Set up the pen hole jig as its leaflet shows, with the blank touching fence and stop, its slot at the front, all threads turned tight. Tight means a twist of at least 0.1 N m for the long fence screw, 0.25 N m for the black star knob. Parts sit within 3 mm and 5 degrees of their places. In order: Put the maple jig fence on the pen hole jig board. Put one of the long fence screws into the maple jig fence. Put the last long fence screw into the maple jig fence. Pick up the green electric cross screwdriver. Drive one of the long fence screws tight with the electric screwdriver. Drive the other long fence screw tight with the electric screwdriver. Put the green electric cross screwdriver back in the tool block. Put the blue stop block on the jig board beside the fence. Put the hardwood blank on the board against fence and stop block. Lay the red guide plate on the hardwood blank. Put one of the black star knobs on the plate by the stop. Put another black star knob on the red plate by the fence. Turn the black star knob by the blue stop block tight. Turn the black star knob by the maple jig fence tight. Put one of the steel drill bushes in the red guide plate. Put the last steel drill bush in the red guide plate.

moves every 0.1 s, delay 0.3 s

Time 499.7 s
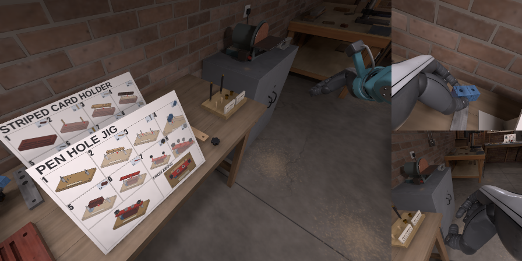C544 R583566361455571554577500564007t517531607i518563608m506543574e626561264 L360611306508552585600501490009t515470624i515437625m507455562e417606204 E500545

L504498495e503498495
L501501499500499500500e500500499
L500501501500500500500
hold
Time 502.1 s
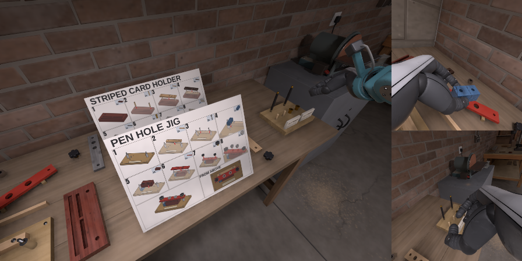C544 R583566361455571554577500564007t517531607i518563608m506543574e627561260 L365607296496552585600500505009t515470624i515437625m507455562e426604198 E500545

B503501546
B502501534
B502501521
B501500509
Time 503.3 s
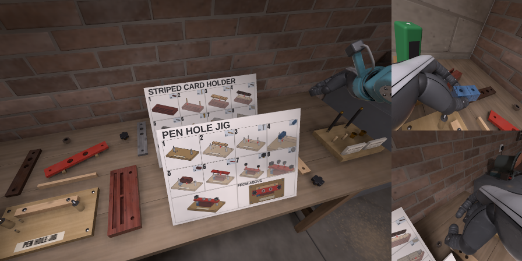C544 R583566361455571554577500564007t517531607i518563608m506543574e626561264 L365607296496552585600500505009t515470624i515437625m507455562e427604196 E500545

L520524491500493500500e531499492
L523533488501490500500e539499493
L517539488501490501500e536499496
L508540491501492501500e524500500
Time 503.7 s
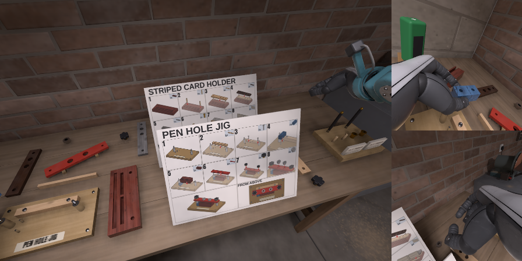C544 R583566361455571554577500564007t517531607i518563608m506543574e626561264 L369610295492552585600500509009t515470624i515436625m507455562e430604195 E500545

L501532494500495500500e509500500
L497521497e497499499
L497510499e495499499
L498503499e497500499
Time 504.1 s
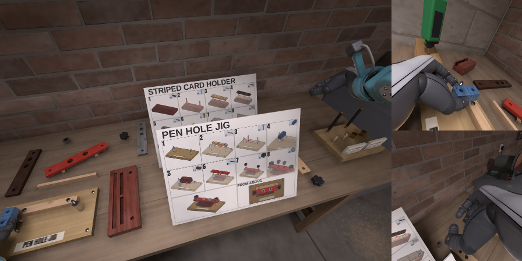C544 R583566361455571554577500564007t517531607i518563608m506543574e625561264 L374626291481551584597501522009t515470624i515436625m507455562e444604193 E500545

Le499500500
hold
hold
L500502500e497500499
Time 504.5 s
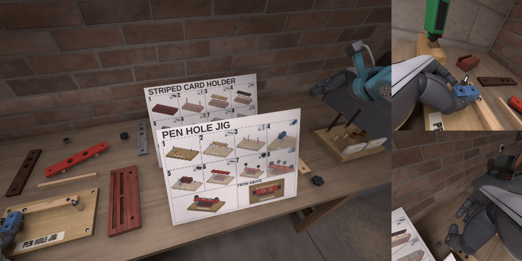C544 R583566361455571554577500564007t517531607i518563608m506543574e626561264 L373630290480551584597500523009t515470624i515436625m507455562e443604193 E500545

L500504501e495499498
L499506501e495499499
L499506500e495500499
L500506500e495500499
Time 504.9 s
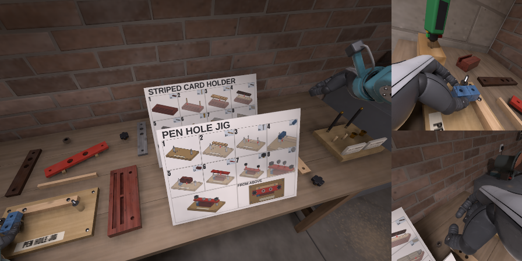C544 R583566361455571554577500564007t517531607i518563608m506543574e626561264 L373630290480551584597500523009t515470624i515436625m507455562e443604193 E500545

L500505500e495499498
L500504500e494498498
Le494498498
L500501500
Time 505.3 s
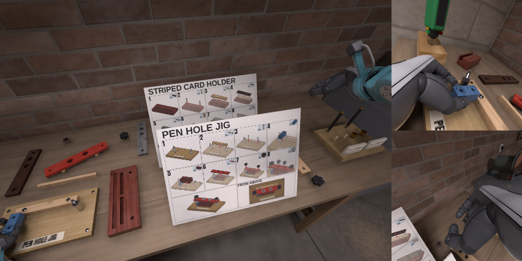C544 R583566361455571554577500564007t517531607i518563608m506543574e626561264 L373633290480551584597500523009t515470624i515436625m507455562e441603192 E500545

hold
hold
hold
L500501500e497500499
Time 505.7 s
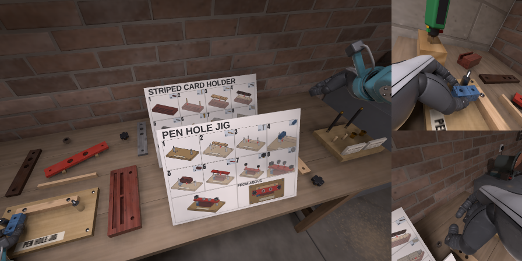C544 R583566361455571554577500564007t517531607i518563608m506543574e626561264 L373634290480551584597500523009t515470624i515437625m507455562e439603192 E500545

L500503500e494499498
L500505500e494499499
L500506500e495499499
L500506500e495499499
L500504500t500490498i502511497e494498499
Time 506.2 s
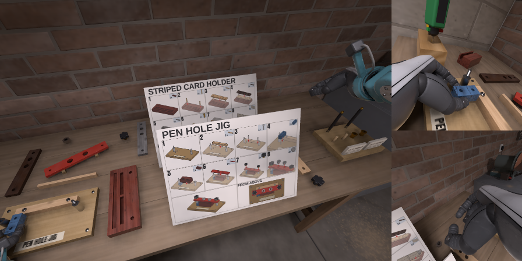C544 R583566361455571554577500564007t517531607i518563608m506543574e626561264 L373634290480551584597500523009t515470624i515437625m507455562e438602191 E500545

Lt500497499i501504499e496499499
Lt500501500i500499500
Lt500501500
Lt500501500i500498500
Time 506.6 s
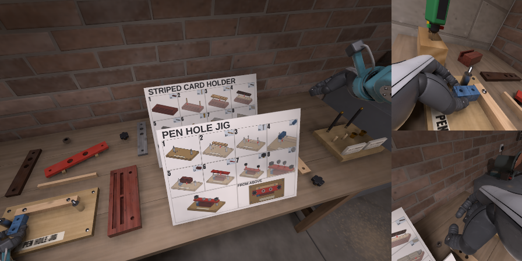C544 R583566361455571554577500564007t517531607i518563608m506543574e626561264 L373636290480551584597501523010t515470624i516436625m507455562e436602191 E500545

Lt500502500i500498500
Lt500505500i500494500m500500502
Lt500505500i500495500m500501506
Lt500503500i500497500m500502507
Lm500501507
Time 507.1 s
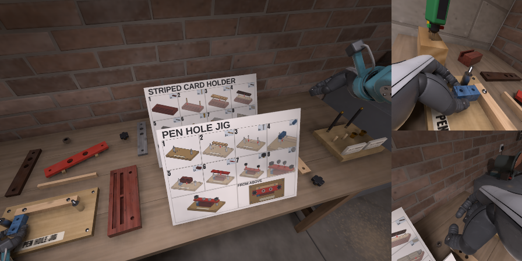C544 R583566361455571554577500564007t517531607i518563608m506543574e626561264 L373636290480551584597500523014t515473624i515433626m507455562e435602190 E500545

Lm500500506
Le497499499
Le494498498
Lm500500501e492497497
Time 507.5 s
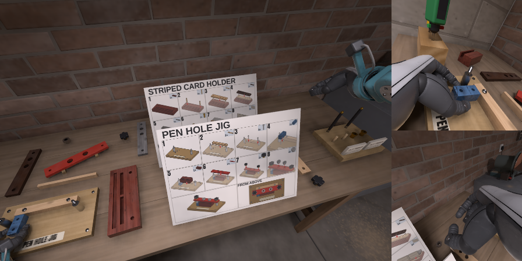C544 R583566361455571554577500564007t517531607i518563608m506543574e626561264 L373636290480551584597500523019t515477624i515429626m507457570e435602190 E500545

L500500500
Le495498498
L500499500
hold
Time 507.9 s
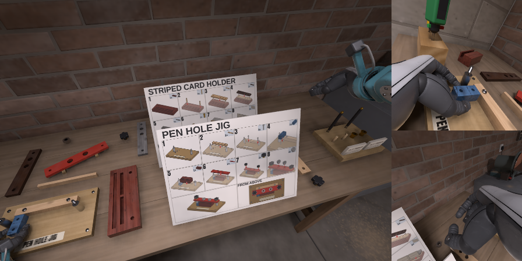C544 R583566361455571554577500564007t517531607i518563608m506543574e626561264 L373636290480551584597500523019t515477624i515429626m507457574e433601190 E500545

hold
hold
L500494498e492495495
L500488497e484491491
L501485497e485491491
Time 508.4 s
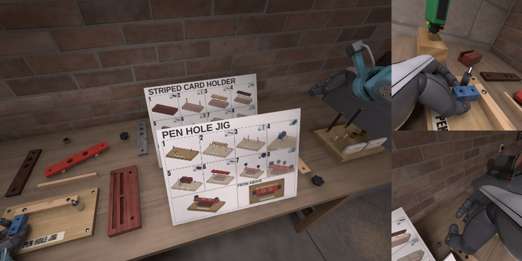C544 R583566361455571554577500564007t517531607i518563608m506543574e626561264 L372636290480551584597500523019t515477624i515429626m507457574e432601189 E500545

L501486498e492493494
L501491499e497496497
hold
hold
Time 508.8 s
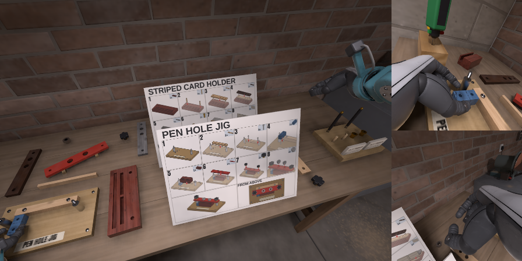C544 R583566361455571554577500564007t517531607i518563608m506543574e626561264 L373632289480551584597500523019t515477624i515429626m507457574e427598187 E500545

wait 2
Lt500504501i500495501m499500505
Lt500514502i501483502m499495522
Lt500526501i502476501m497473544
Lt500529498i505475498m497448544
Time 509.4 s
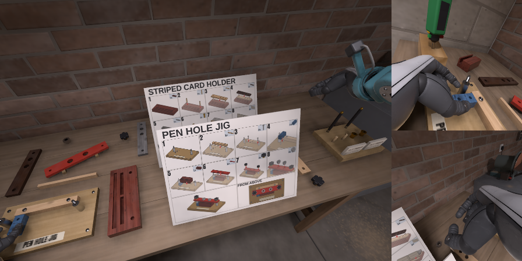C544 R583566361455571554577500564007t517531607i518563608m506543574e626561264 L373630289480551584597500523019t515477624i515429626m507457574e427597186 E500545

Lt501521497i505481497m498448527
Lm501463507
Lt500505499m501482500
hold
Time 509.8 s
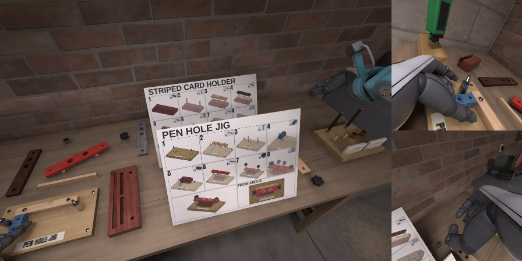C544 R583566361455571554577500564007t517531607i518563608m506543574e626561264 L373630289480551584597500523068t515501626i518404627m503433618e427597186 E500545

L499499500t500498501i500507502m500504500
L497495502498498500500t500492502i500510502m500510500e491500502
L494491505496496499500t500491501m500510500e481500507
L487486509492493497500t500494501i500505500m500505500e472504516
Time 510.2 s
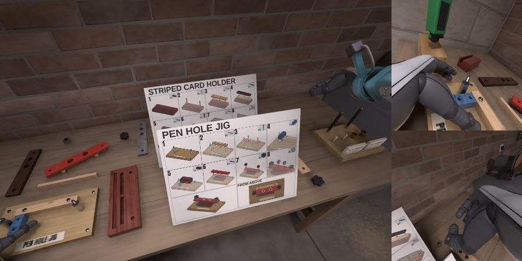C544 R583566361455571554577500564007t517531607i518563608m506543574e626561264 L373630289480551584597500523096t515512623i521394624m504395625e427597186 E500545

L479483512488491496500e468508528
L474483515487490496500t500499500e466511537
L470485516487490495500e466509543
L466487515487489494500t500500499e467507547
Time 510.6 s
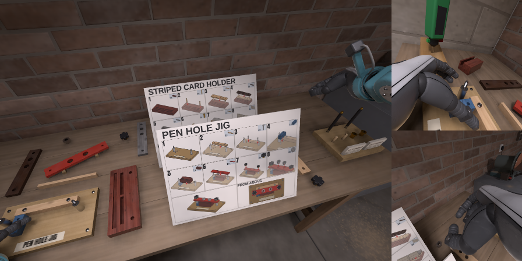C544 R583566361455571554577500564007t517531607i518563608m506543574e625561264 L370626291476556579596500529085t515505624i521405626m504405625e420598189 E500545

L464489515487489494500t500501500i500501500m500501500e468502550
L463491515487489494500t500495501i500504500m500503500e469497551
L462492515487489493500t500499500i500501500m501500500e471492551
L460493515488489492500t500494501i500503501m500501500e473488551
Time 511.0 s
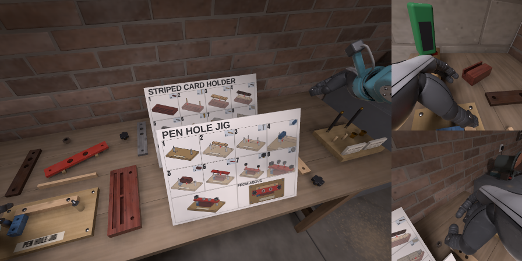C544 R583566361455571554577500564007t517531607i518563608m506543574e626561264 L357620296470571563591500542083t515503625i521406626m504405625e406601206 E500545

L459494515488489492500t500502499i500498500m500499500e474484550
L459495515489489492500t500501500i500501500m500501500e476479549
L461495514490490492500t500495500i500503500m500502500
L470496510492493494500t500488501i500508500m500504500
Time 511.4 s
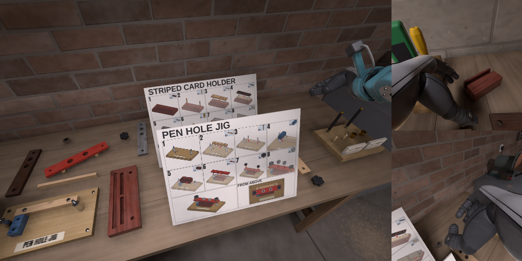C544 R583566361455571554577500564007t517531607i518563608m506543574e626561264 L339618303470586542581500558077t515499625i521408626m504406625e391597233 E500545

L480498506495495496500t500501500i500497500m500499500
L490500503t500505499m500497500
hold
L500500500t500503499
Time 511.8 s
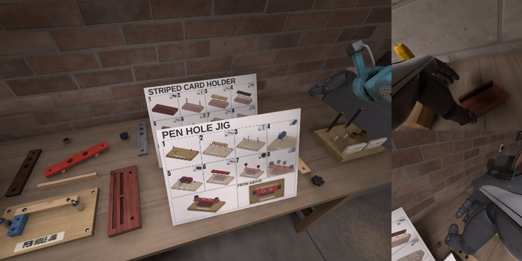C544 R583566361455571554577500564007t517531607i518563608m506543574e626561264 L326616307475593527574500567070t515495625i521412626m504408625e385590246 E500545

hold
hold
L499505502t500496500i500503500m500504500
L498511504
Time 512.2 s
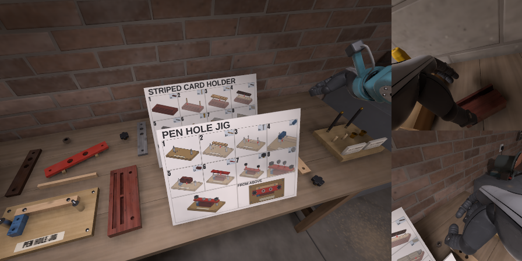C544 R583566361455571554577500564007t517531607i518563608m506543574e626561264 L323616308476594525572500569079t515500624i521406626m504406625e384588249 E500545

L495520506499500500500t500497500
L493525508t500492500i500503500m500502500
L493527508t500499500i500500499m500501500
L494526507t500501500i500500499
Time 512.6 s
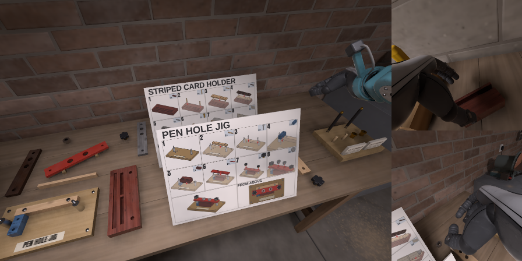C544 R583566361455571554577500564007t517531607i518563608m506543574e626561264 L322619309476594525572500569074t515497624i521409626m504409625e385588250 E500545

L495523506
L496518505t500497500i500503500m500503500
L497512503t500495500i500507501m500505500
L498507502m500505500
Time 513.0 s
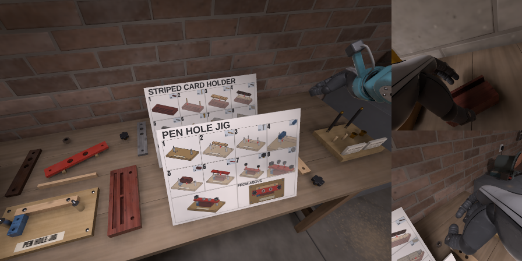C544 R583566361455571554577500564007t517531607i518563608m506543574e626561264 L320630312476594524572500569071t515495624i521410625m504410625e387589254 E500545

Lt500496500i500505500m500505500
Lt500496500i500504500m500505500
Lt500496500i500504500m500505500
Lt500496500i500505500m500505500
